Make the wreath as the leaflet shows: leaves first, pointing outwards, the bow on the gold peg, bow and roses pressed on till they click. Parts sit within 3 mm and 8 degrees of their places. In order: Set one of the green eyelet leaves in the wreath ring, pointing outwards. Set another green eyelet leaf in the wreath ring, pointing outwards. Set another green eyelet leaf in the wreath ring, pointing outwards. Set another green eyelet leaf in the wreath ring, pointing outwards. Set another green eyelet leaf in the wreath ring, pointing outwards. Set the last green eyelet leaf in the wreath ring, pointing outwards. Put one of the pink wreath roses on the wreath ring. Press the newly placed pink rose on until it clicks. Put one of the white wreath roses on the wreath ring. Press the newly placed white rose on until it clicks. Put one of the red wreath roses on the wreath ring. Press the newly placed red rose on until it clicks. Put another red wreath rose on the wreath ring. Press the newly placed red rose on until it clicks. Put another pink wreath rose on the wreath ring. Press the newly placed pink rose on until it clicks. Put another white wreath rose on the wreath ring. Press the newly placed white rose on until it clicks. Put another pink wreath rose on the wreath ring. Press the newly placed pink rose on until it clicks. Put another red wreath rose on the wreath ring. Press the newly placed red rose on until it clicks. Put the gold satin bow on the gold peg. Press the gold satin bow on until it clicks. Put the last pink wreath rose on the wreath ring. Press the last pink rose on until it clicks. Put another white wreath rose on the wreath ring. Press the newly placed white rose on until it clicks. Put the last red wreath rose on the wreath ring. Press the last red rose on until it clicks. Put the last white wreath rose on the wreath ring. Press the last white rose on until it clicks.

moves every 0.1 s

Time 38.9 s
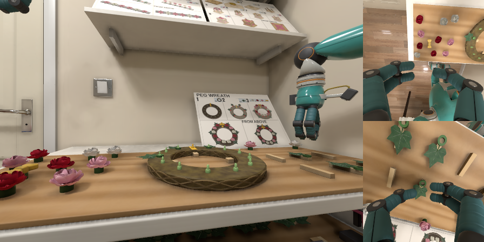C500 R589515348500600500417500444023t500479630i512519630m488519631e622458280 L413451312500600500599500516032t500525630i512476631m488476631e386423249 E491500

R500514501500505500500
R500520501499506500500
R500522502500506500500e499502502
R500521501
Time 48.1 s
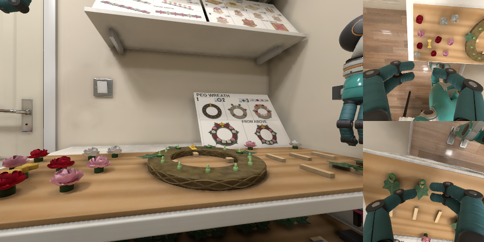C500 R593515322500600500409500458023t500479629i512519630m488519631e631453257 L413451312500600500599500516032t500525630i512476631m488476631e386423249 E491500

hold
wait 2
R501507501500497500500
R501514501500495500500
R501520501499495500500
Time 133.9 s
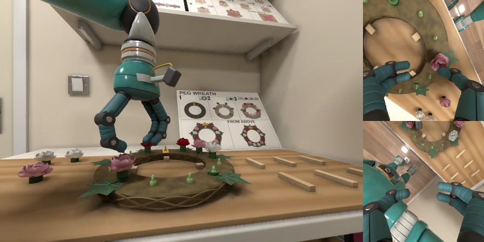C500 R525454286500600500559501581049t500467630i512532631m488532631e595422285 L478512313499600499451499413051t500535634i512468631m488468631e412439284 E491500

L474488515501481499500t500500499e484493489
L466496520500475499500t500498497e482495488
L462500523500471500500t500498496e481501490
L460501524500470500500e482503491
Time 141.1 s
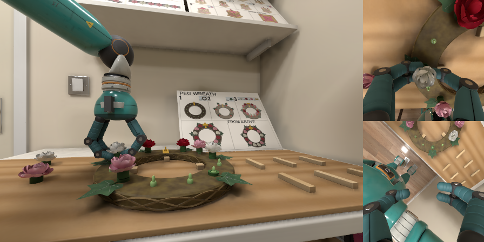C500 R525455286500600500559501581049t500467630i512532631m488532631e595422285 L462522328499600500600501504008t500517630i512492631m488491631e410436282 E491500

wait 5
Lt500499500i500501500m500501500
Lt500499500i500501500m500501500
Lt500502500i500498500m500498500
Lt500503500i500497500m500497500
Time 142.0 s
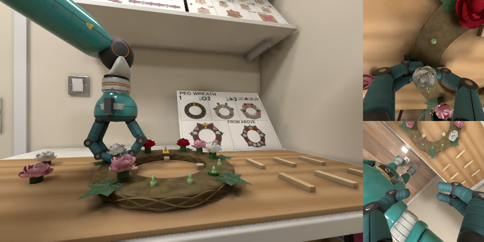C500 R525455286500600500559501581049t500467630i512532631m488532631e595422285 L462523328500600500600500504009t500517630i512491631m488491631e410436282 E491500

Lt500505500i500495500m500495500
Lt500507500i500489500m500489500
Lt500513500i500482500m500482500
Lt500514502i500481500m500481500
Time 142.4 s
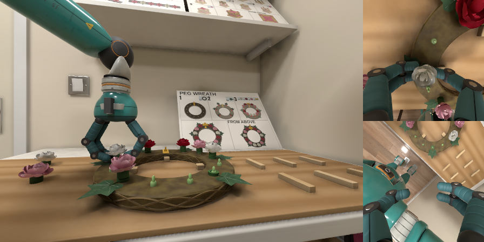C500 R525455286500600500559501581049t500467630i512532631m488532631e595422285 L462523327500600500600500504027t500525630i512481631m488481631e410436282 E491500

Lt500509500m500487500
Lt500503500
Lt500500499
hold
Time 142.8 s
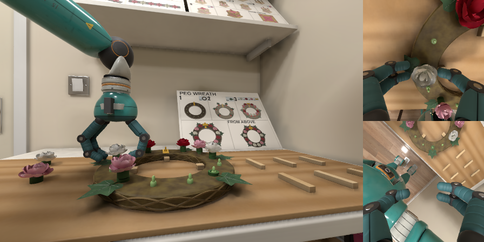C500 R525455286500600500559501581049t500467630i512532631m488532631e595422285 L462523328500600500600500504049t500534630i512468631m488468631e410436282 E491500

hold
hold
L500494500
L500486500
L501477500
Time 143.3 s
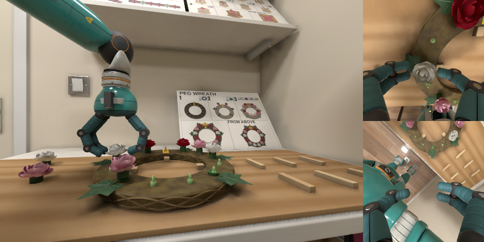C500 R525455286500600500559501581049t500467630i512532631m488532631e595422285 L462519327500600500600500504049t500534630i512468631m488468631e410435281 E491500

L499474500
L491481500
L482491499
L480497499
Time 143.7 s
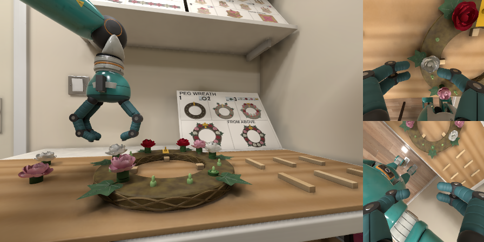C500 R525455286500600500559501581049t500467630i512532631m488532631e595422285 L457512327500600500600500504049t500534630i512468631m488468631e406432278 E491500

L484499500
L491504500
L497508500e499500499
L500510500
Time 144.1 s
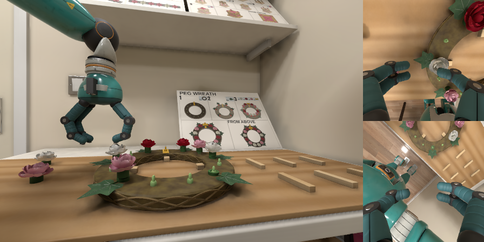C500 R525455286500600500559501581049t500467630i512532631m488532631e595422285 L454514327500600500600500504049t500533630i512468631m488468631e404433276 E491500

L501510500
L500511499
L499512499500500500500
L498512500t500502503
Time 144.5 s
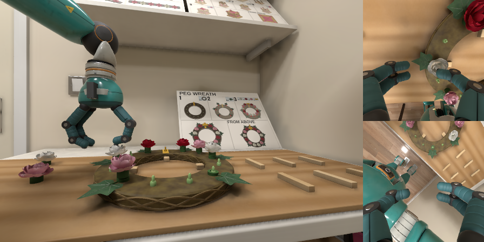C500 R525455286500600500559501581049t500467630i512532631m488532631e595422285 L454515328502600501600498504047t500531627i512468631m488468631e403434277 E491500

Lt500503504
Lt500504506
hold
L497508499t500504507
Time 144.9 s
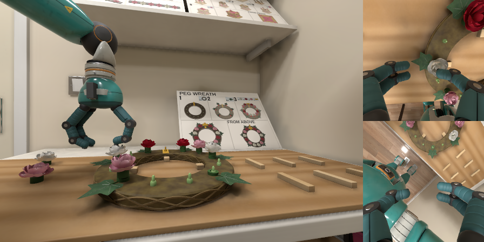C500 R525455286500600500559501581049t500467630i512532631m488532631e595422285 L454515328502600501600498504047t500531627i512468631m488468631e403434277 E491500

L497502499t500505507
L496494499t500505507
L489488498499498502500t500505505
L479485497500497501500
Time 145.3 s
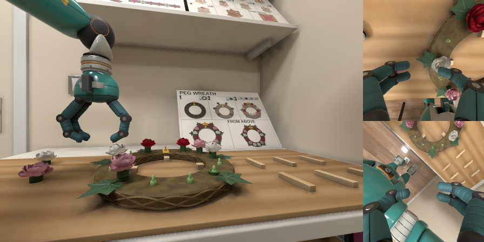C500 R525454286500600500559501581049t500467630i512532631m488532631e595422285 L451511327501600500600499506052t500537634i512468631m488468631e402433275 E491500

L462489494500495501500t500498498e478495480
L448497492500493501500t500497496e470500475
L441500491500493500500e466505471
L439500490499493500500e467508470
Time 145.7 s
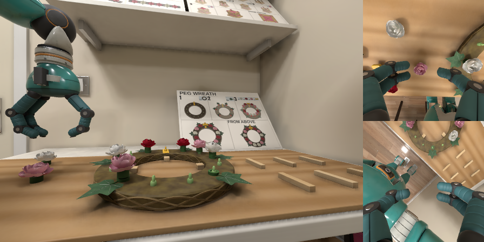C500 R525454286500600500559501581049t500467630i512532631m488532631e595422285 L428509323501600500599499516049t500534631i512468631m488468631e389433264 E491500

L439500490499492500500e470509470
L438500491500492501500e472512470
L438501491500492501500e473518472
L439501490500492501500
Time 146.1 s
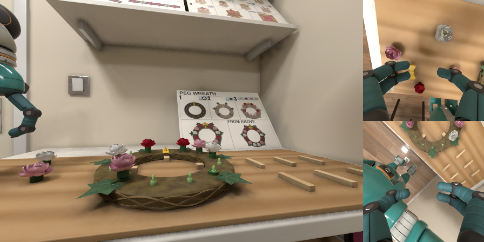C500 R525454286500600500559501581049t500467630i512532631m488532631e595422285 L401509319500600500596499528049t500534630i512468631m488468631e376439251 E491500

L446503491500493500500
L455507493500494500500
L471512496
L487515498500499501500
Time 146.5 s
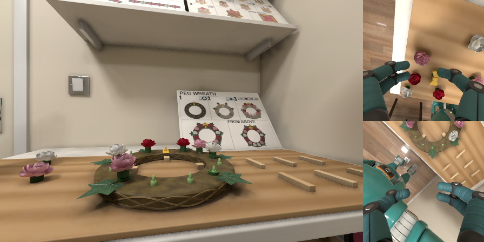C500 R525454286500600500559501581049t500467630i512532631m488532631e595422285 L384513317501600501594499534049t500534630i512467631m488468631e370444244 E491500

L496511500
hold
hold
hold
hold
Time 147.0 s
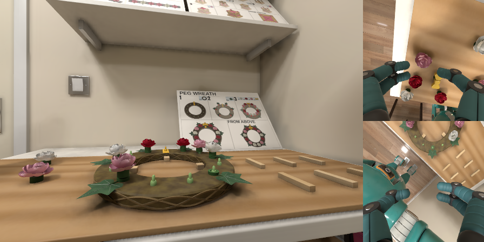C500 R525454286500600500559501581049t500467630i512532631m488532631e595422285 L384515317500600500594500534049t500534630i512467631m488468631e370445244 E491500

L500508501
L500517502
L500524501499499500500e502502507
L500526501
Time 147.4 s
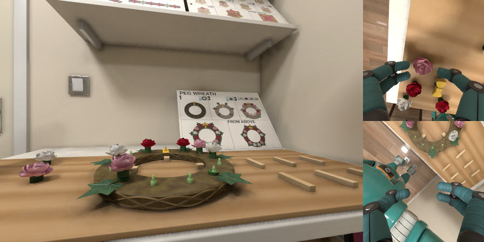C500 R525454286500600500559501581049t500467630i512532631m488532631e595422285 L384523317500600500594500535049t500534630i512467631m488468631e371446246 E491500

L500523501
L499519500
L500510499
L500503500
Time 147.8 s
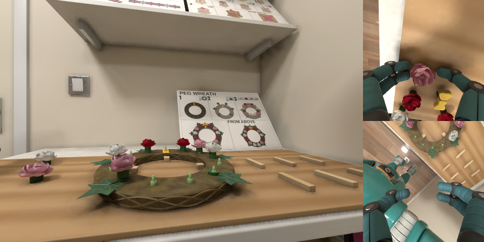C500 R525454286500600500559501581049t500467630i512532631m488532631e595422285 L384529317500600500594500535049t500534630i512467631m488468631e371447247 E491500

hold
hold
L500500500t500492500i500509500m500508500
L500499500t500489500i500512500m500512500
Li500512500m500512500
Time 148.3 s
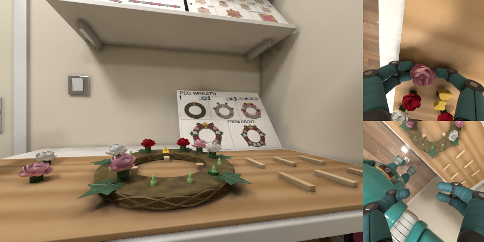C500 R525454286500600500559501581049t500467630i512532631m488532631e595422285 L384529317500600500594500535033t500526630i512476631m488476631e371447247 E491500

Lt500489500i500512500m500513500
Lt500491500i500512500m500512500
Li500506499m500506499
Lt500494499i500505499m500505499
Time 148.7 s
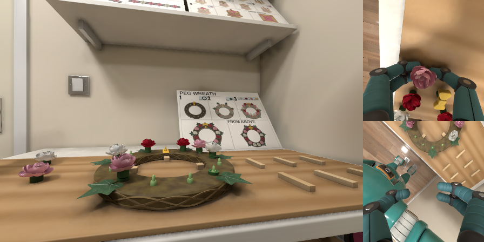C500 R525454286500600500559501581049t500467630i512532631m488532631e595422285 L384529317500600500594500535012t500516630i512487631m488487631e371447247 E491500

Lt500503499
Lt500501498i500504499m500505499
Lt500502498m500503499
Lt500499499i500503500m500504499
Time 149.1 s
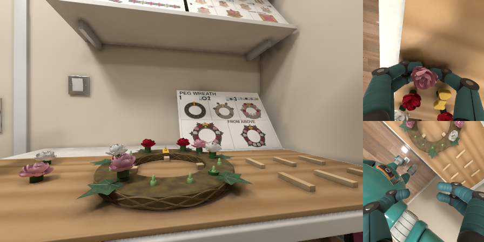C500 R525454286500600500559501581049t500467630i512532631m488532631e595422285 L384529317500600500594500535010t500518628i512490630m488490630e371447247 E491500

L500499500
L500491500t500498500i500502500
L501481500
L504466501500501500500t500497500i500502500m500503500
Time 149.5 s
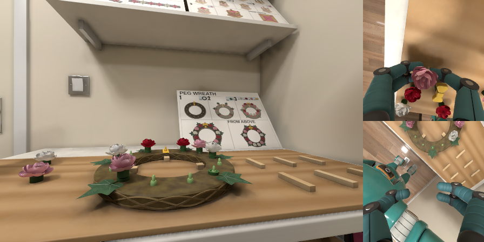C500 R525454286500600500559501581049t500467630i512532631m488532631e595422285 L384523317500600500594500535009t500517629i512492630m488491630e371446246 E491500

L509457503500503500500t500497499m500503499
L525465508500508500500i500502499m500504499e509486507
L543480512500512500500t500497499i500503499e515485518
L553492515500515500500
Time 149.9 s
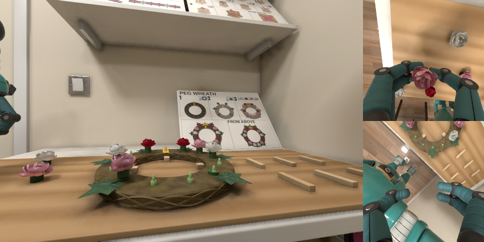C500 R525454286500600500559501581049t500467630i512532631m488532631e595422285 L398510321500600500598500522007t500517629i512492630m488492631e374441249 E491500

L556498516500516500500i500502500
L557500516500516500500t500498499
L558500516500516500500m500502499e527492532
L558500516500517499500t500499500i500501499e531493533
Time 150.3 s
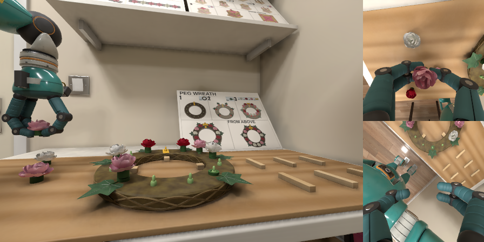C500 R525455286500600500559500581049t500467630i512532631m488532631e595422285 L423510328500600500600500497007t500517629i512493631m488492631e384438263 E491500

L557500516500517499500e532496531
L556501516500516500500e534500531
L556500516500516500500e536501529
L552500515500515499500e536502526
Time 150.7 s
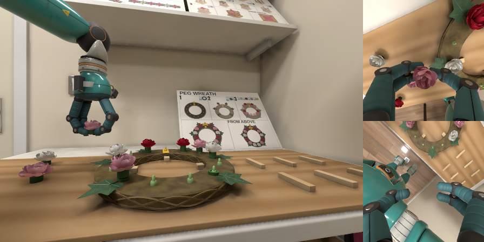C500 R525454286500600500559501581049t500467630i512532631m488532631e595422285 L448510335499600499596500472008t500517630i512493630m488492631e400437276 E491500

L546500513500513499500e532502520
L534500509501509500500
L523500506501506500500
L515500504500505499500
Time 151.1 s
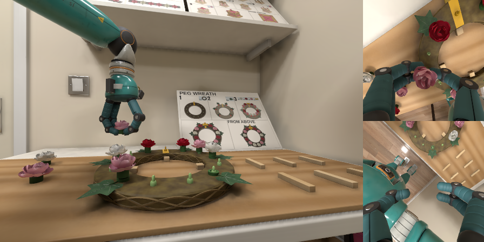C500 R525455286500600500559501581049t500467630i512532631m488532631e595422285 L461510339500600500592500460008t500517630i512493630m488492631e411438284 E491500

L510500503500503499500
L506500502
L503500502501501500500
L501500501
